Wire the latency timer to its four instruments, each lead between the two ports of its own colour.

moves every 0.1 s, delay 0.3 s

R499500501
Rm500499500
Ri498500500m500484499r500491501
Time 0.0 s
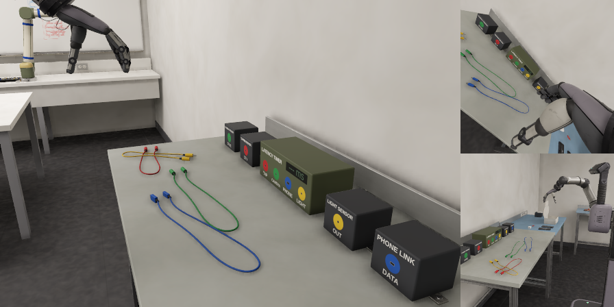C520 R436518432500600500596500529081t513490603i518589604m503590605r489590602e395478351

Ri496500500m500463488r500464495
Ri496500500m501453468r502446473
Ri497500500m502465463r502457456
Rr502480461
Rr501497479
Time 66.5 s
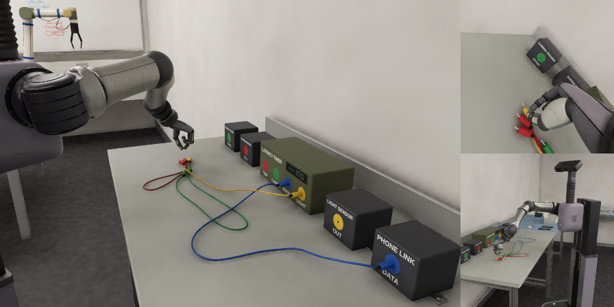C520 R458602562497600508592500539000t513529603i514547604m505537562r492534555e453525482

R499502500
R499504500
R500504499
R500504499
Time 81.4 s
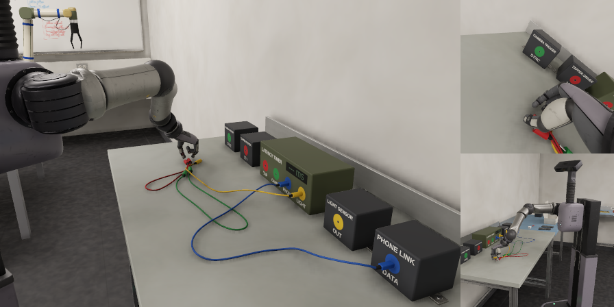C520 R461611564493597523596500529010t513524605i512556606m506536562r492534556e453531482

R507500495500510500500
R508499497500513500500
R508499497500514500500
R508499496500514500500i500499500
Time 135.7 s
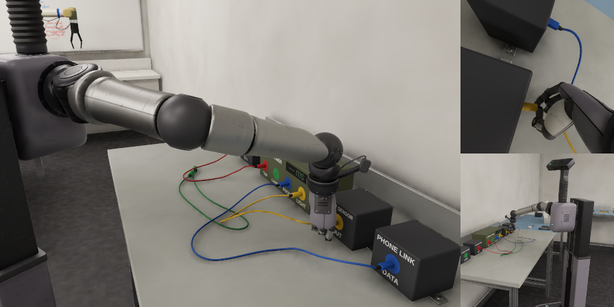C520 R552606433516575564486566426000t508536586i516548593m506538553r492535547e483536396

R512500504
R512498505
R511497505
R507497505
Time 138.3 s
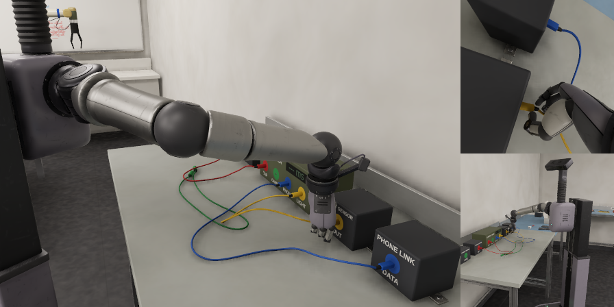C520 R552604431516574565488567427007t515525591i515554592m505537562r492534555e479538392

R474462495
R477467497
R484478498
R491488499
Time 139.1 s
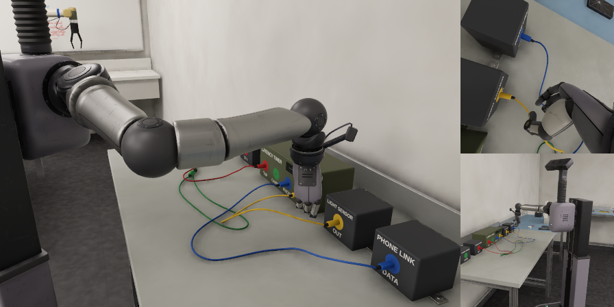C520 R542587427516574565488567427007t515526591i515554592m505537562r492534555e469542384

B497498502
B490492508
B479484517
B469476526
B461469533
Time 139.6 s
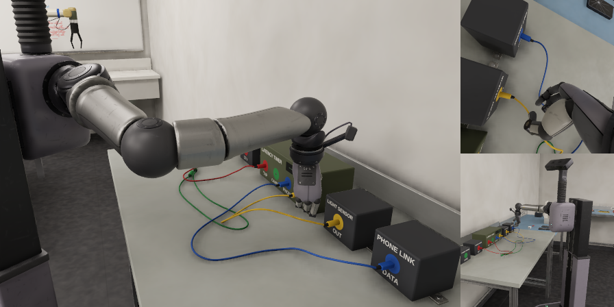C520 R542587427516574565488567427007t515526591i515554592m505537562r492534555e470542382

B456463538
B452461541
B452461541
B455463539
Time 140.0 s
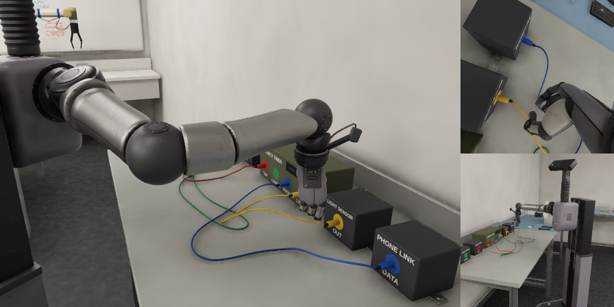C520 R543587422510574566495567426007t515526591i515554592m505537562r492534555e476542370

B460467535
B466473529
B475480521
B485488512
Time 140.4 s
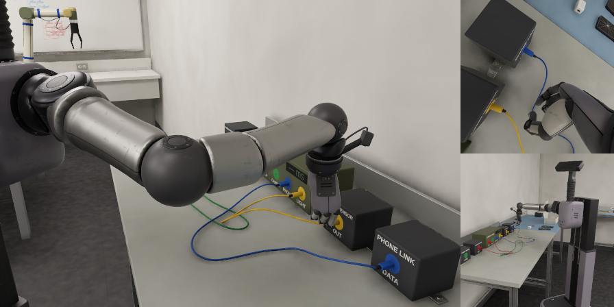C520 R546587415502574567504567426007t515526591i515554592m505537562r492534555e485542356

hold
hold
hold
hold
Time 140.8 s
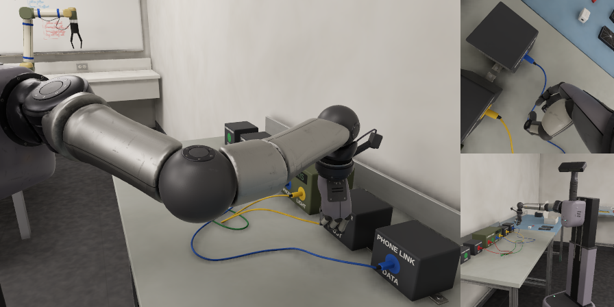C520 R548587411498574567508567426007t515526591i515554592m505537562r492534555e489542351

hold
hold
hold
hold
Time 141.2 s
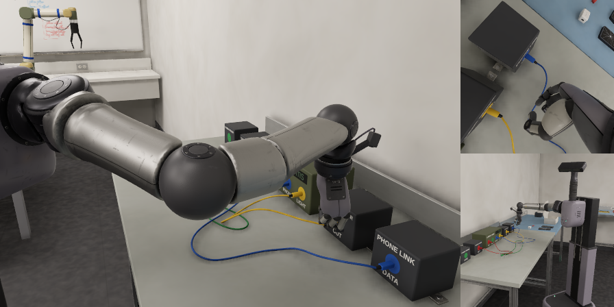C520 R548587412499574567507567426007t515526591i515554592m505537562r492534555e489542351

R494500506499497500500t500499500
R488501512497494499500
R479503522495489499500
R470503531493485498500
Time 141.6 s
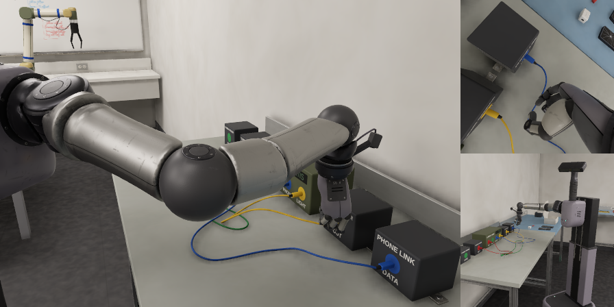C520 R548587412499574567508567426007t515526591i515554592m505537562r492534555e489542351

R461505541491480497500
R454506548489476495500
R449507553488474494500
R447507554489473494500
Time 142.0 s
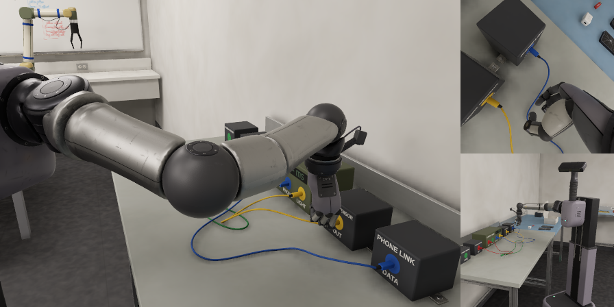C520 R541589419492578562518563424008t515525591i515554592m505537562r492534555e491541353

R446507555489473493500
R445507554490473492500
R445507554491473491500
R445507554492473491500
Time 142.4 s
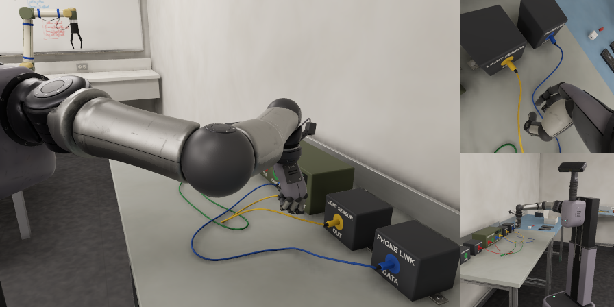C520 R525591435481586548543551426008t515525591i515554592m505537562r492534555e497536363

R445508554492473490500
R445508555493473489500
R444508554494473489500e501486578
R444507554495473488500e493490581
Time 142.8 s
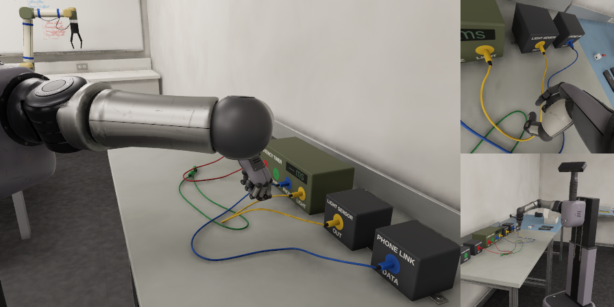C520 R507594452478592532569538438008t515525591i515554592m505537562r492534555e504529383

R443507554496473488500e486494580
R443508554497473488500
R443508553498474488500
R444508552499474488500
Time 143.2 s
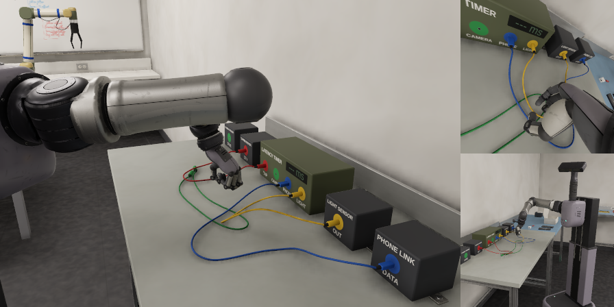C520 R490597470483597518589523460008t515525591i515554592m505537562r492534555e503525409

R449507547500476488500
R455506541501479490500
R465504531501484492500
R475502522501489495500
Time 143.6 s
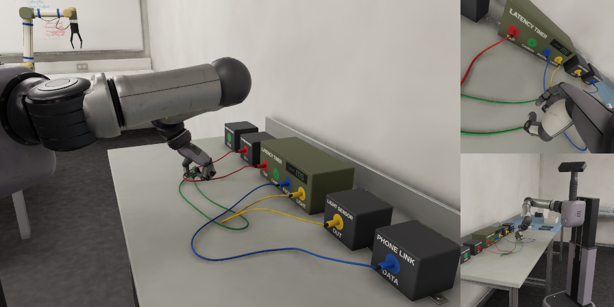C520 R473600487492599512599509487008t515525591i515554592m505537562r492534555e493524432

R485501512501493497500
hold
hold
hold
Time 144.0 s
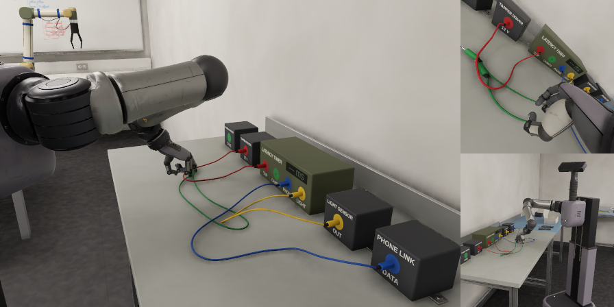C520 R462601497499599512600501505008t515525591i515554592m505537562r492534555e485525442

hold
R499508504500498500500e499509502
R499516507500496500500
R498525511500494500500
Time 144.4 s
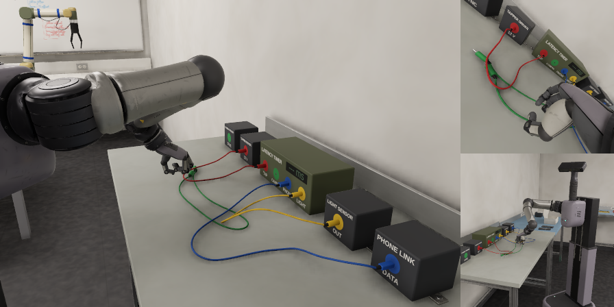C520 R461601498499599512600500507008t515525591i515554592m505537562r492534555e485525443

R498528512500493500500
R498526509
R498523505
R499518502
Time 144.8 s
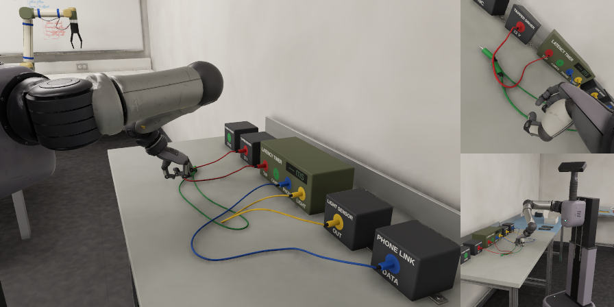C520 R461608501498599512599500512008t515525591i515554592m505537562r492534555e483529444

R499516501500499500500t500504500i501496500
R499510500t500505500i501495500
Ri501495500
Ri500495500
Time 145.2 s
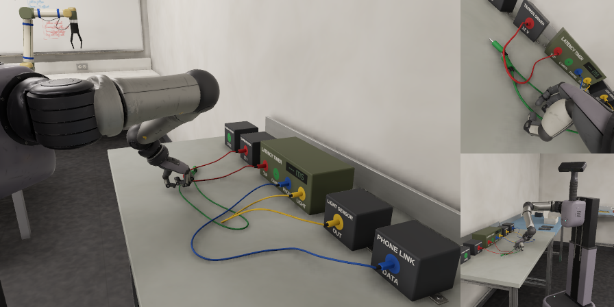C520 R461615502498599512599500515007t515525591i515553592m505537562r492534555e482533446

Ri500495500
Rt500502500i500495500
Rt500503500i501495500
Rt500503500i501495499
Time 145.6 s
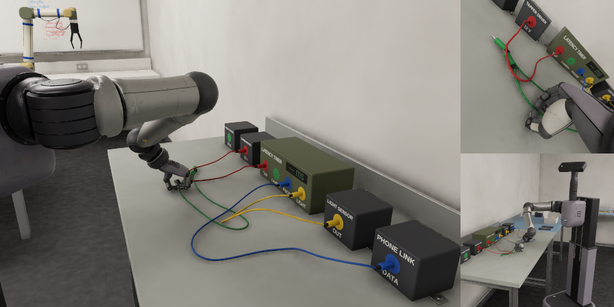C520 R461616502498599512599500515000t515530590i516547592m505537562r492534555e481533446

Rt500504500i501496499
Ri500495499
Rt500501499i500498499
R500502500t500504498i501495497m501500498r500500499
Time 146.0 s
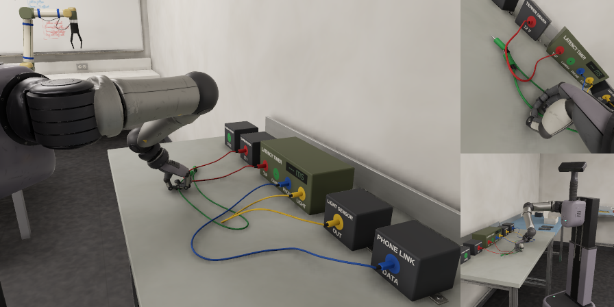C520 R461616502498599512599500515000t515531591i516544592m505537562r492534555e481533446

R500502500500500500500t501507496i502493495m501500497r500500497
Ri501493496
R499501499500501500500m500500497
R497499495500503500500r500500498
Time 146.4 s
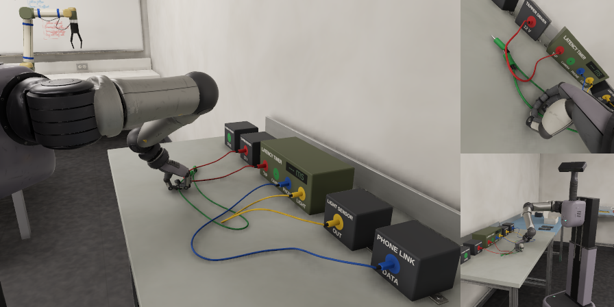C520 R461616502498599512599500515000t516531590i517543592m505537561r492534554e482533446

R494497491500506500500m500500497r500500498
R491495486500509500500r500500498
R488493483500512500500m500500497r500500498
R484494480500514499500r500500498
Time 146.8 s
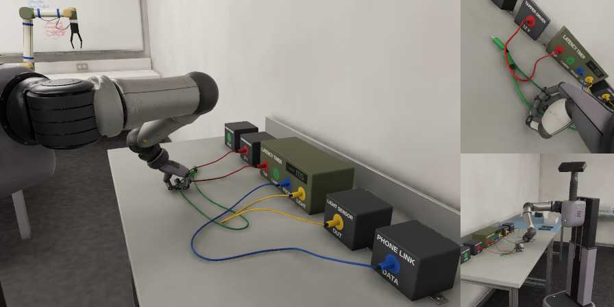C520 R460616501498599512599500513000t516531591i518543592m505537558r492534551e482533446

R480497478500516499500t499505498i499495497m500500498r500501498
R477499476500517500500t499504498i499496498
R476499476500518500500r500501500
R476499476500518500500m500500501
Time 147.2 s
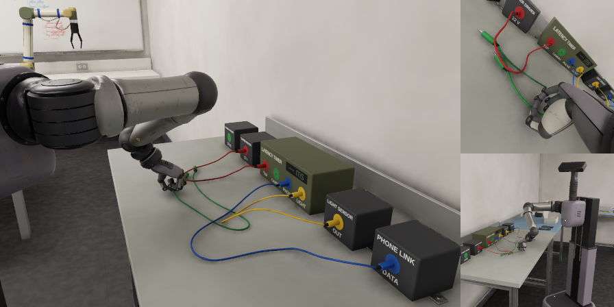C520 R456614495500599512600500498000t516531591i518543592m506537555r492534549e480534447

R475500476499518500500r500500501
R476501479499516500500e488503509
R478502481500514500500m500500501r500500501e486501510
R479502484500511500500e486497510
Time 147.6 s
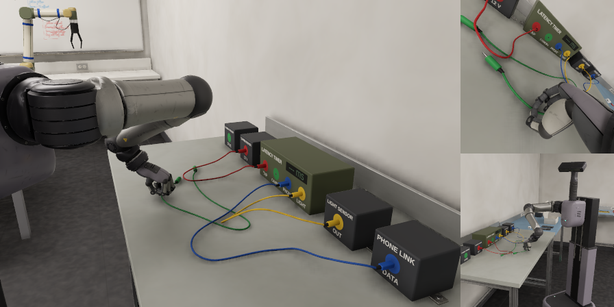C520 R448614488503599512598500478000t515531591i517543592m506537555r492535549e477536450

R480503485500509500500e485497510
R481503486500508500500e486499509
R484503488500507500500
R489501492t499501499i499500499m500500502r500500502
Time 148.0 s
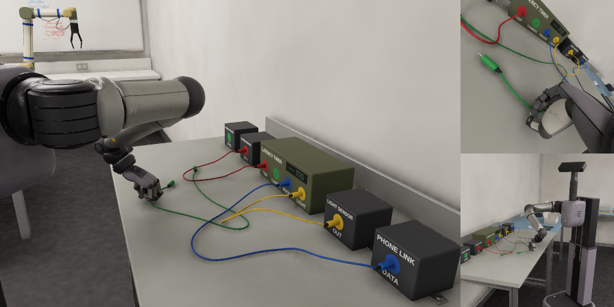C520 R442615482504599512594500465000t515531591i517543592m505537556r492535550e473536453

Rt499497499i499506499m500500504r500499504
Rt500494500i499510499m500500506r500499505
Rt500494500i499510500r500499504
R499500500i499506500
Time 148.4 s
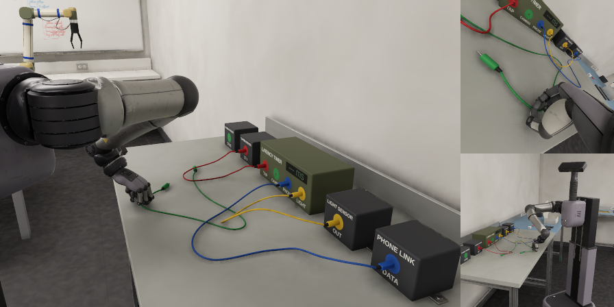C520 R438616479505599511591500459000t515531590i516545592m506537558r492535552e470536454

hold
hold
R499498500
R499491500
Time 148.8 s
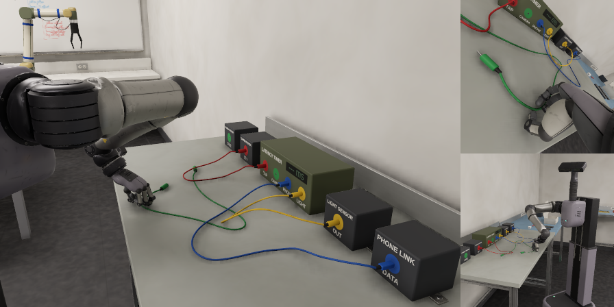C520 R437616479505599511591500459008t515525590i515554591m505537562r492534555e470537454

R500483500e500483501
R505476502500497499500e502473499
R512473506500494499500e506470496
R525477513500487500500e515471489
R537483519500480500500e522475483
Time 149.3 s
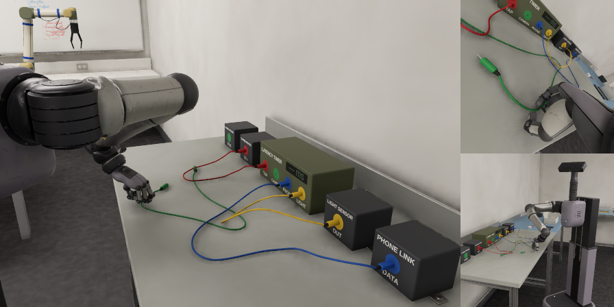C520 R438612479505599511592500460008t515525590i515554591m505537562r492534555e470532455

R547489524500474500500
R552490527500471500500
R554491528500470500500
R554490528500470499500
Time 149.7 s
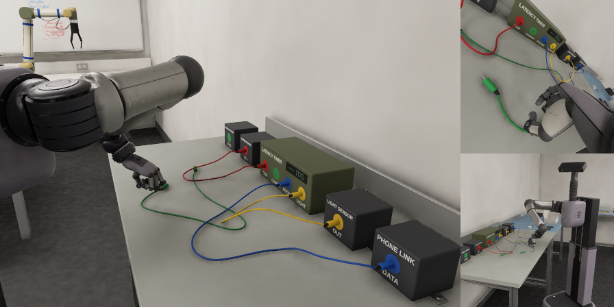C520 R448606485503599512597500478008t515525590i515554591m505537562r492534555e476524450

R551491526500472499500
R546492524500475499500
R536493519500480500500
R525495513500485500500
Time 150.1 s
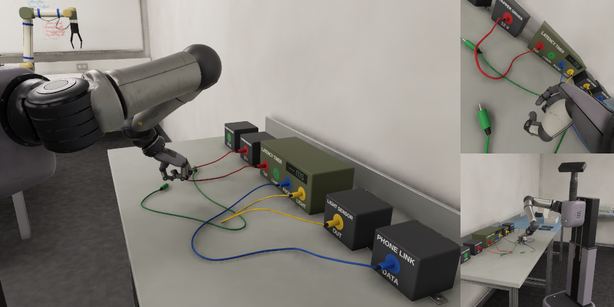C520 R465603494498599512599500510008t515525590i515554591m505537562r492534555e485518441

R514496508
R506498503500496499500
hold
hold
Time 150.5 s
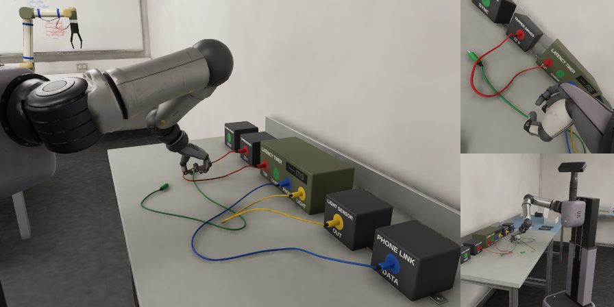C520 R475602499496599511596500529008t515525590i515554591m505537562r492534555e490516435

hold
R497505505
R495511510500499500500
R493518517
R493522520501498501500
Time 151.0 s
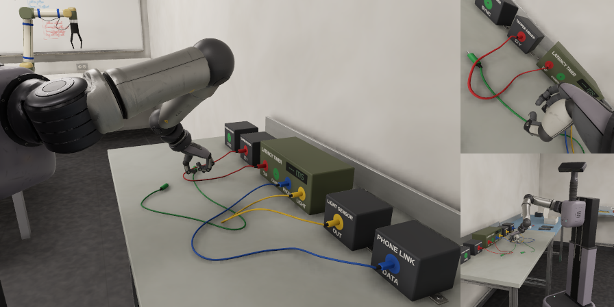C520 R476602499497599511595500530008t515525590i515554591m505537562r492534555e490516435

R494522519
R495521515
R496518509500499500500
R497516505
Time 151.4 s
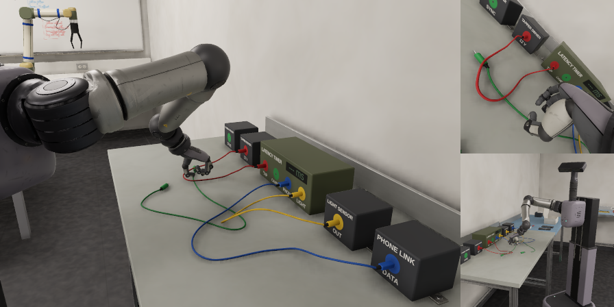C520 R474607504496599512595500532008t515525590i515554591m505537562r492534555e486521440

R498514502
R499513500
R498509500
hold
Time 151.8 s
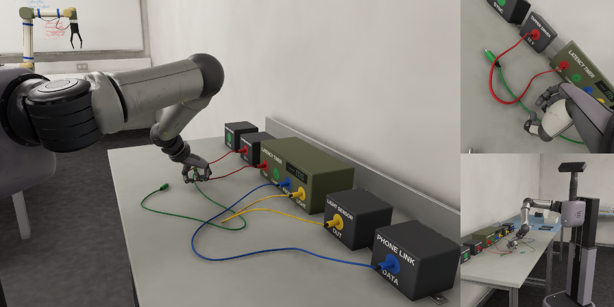C520 R474613508496599512595500532008t515525590i515554591m505537562r492534555e484525443

hold
Rt500504501i500497501
Ri500496501
Ri500496501
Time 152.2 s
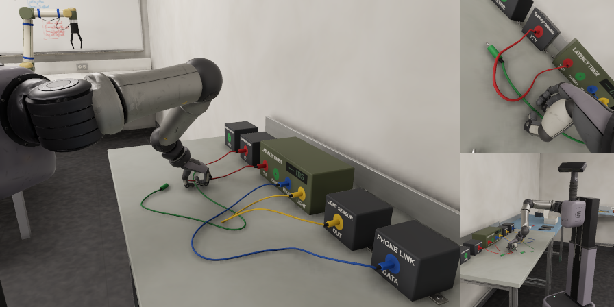C520 R473616508496599512595500533008t515525590i515554591m505537562r492534555e484526444

Ri501495500
Rt500501500i501495500
Rt500502500i501495500
Rt500503500i500495500
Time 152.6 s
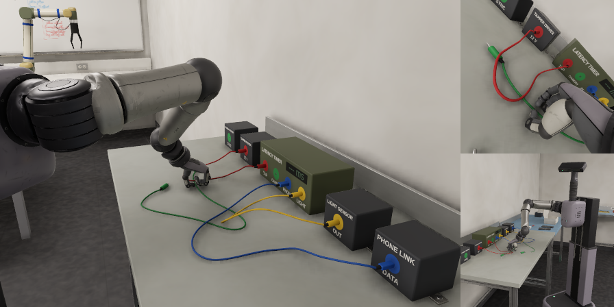C520 R473616508496599512595500533002t515529590i515550592m506537562r492534555e483526444

Ri500496500
Rt500503501i500496500
Rt500504500i501496499
Ri501495499
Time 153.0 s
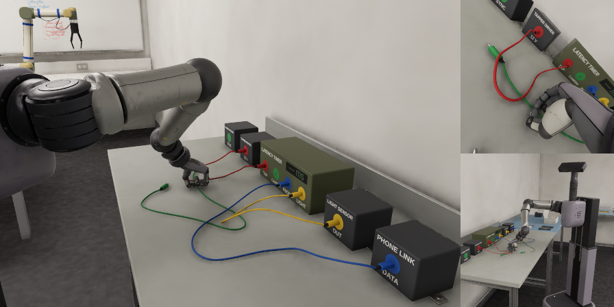C520 R473616508496599512595500533000t515531590i516544592m506537562r492534555e483526444

Rt500501499i500498499
Rt500504498i500495497m500500499r500500499
Rt501507496i501493495m500500497r500500497
R500501498
R500499494500502500500m500500497
R500497489500503500500i501493496m500500497r500500498e506499494
R500495483500505500500r500500498e508499492
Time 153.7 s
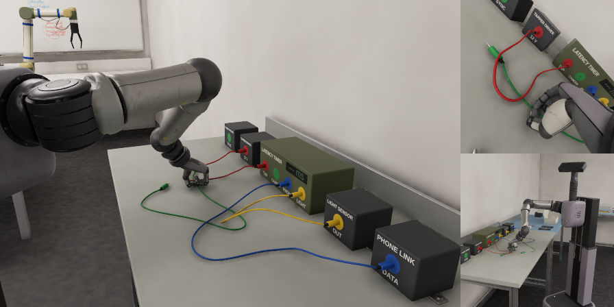C520 R473616508496599512595500533000t515532590i516543592m506537560r492534554e484526444

R499494479500506500500m500500497r500500498
R500495475500507500500r500500498
R499497472500507500500t500505498i500495497m500500498r500500498
R499499470500508500500t499504499i499496498m500500498r500501498
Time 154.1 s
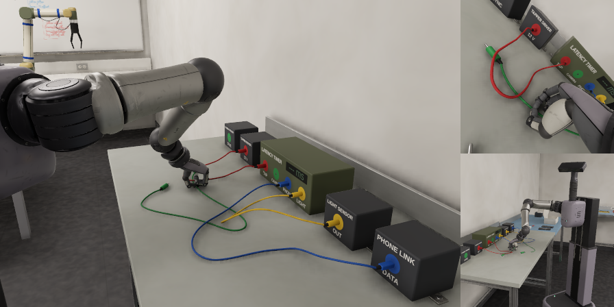C520 R474615504496599512596500529000t515532591i517543592m506537557r492534551e486525442

R498499468500508499500m500500499r500501499
R498499468500508499500m500500501r500501500
R498499467500508500500
R498500467499508500500
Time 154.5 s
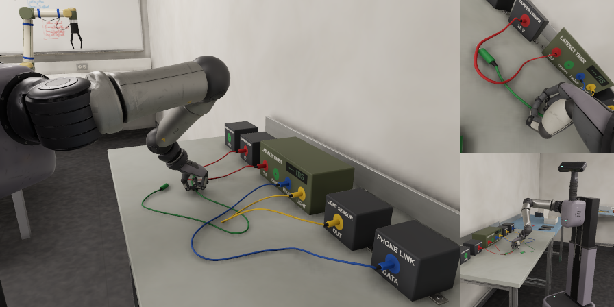C520 R474615496497599513598500521000t515532591i516543592m506537554r492534549e489524438

R499500468499508500500r500500501
R499500469500507500500
R499500470500507500500
R499501472500506500500m500500501
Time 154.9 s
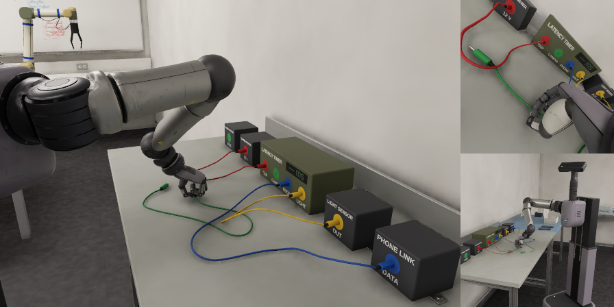C520 R473615485498599513599500512000t514532591i516543593m506537555r492535549e491524435

R500501474
R500502476499503500500e508503488
R500502476499503500500
R500502478
